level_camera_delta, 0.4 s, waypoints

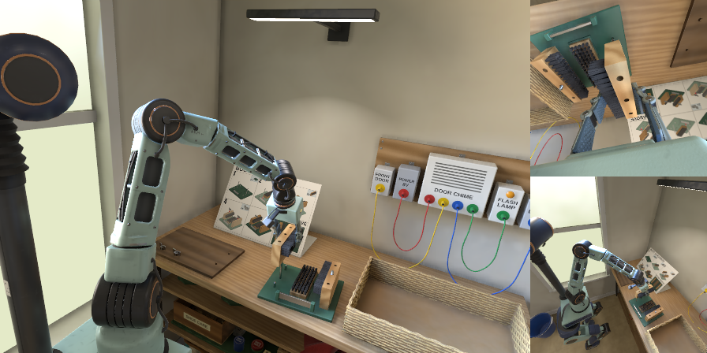R 116 529 955, 17 90 40, -92 0 39, 53. Base. Camera 1481, 2 32 95, 100 -8 0

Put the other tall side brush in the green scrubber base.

R500510500500500500489
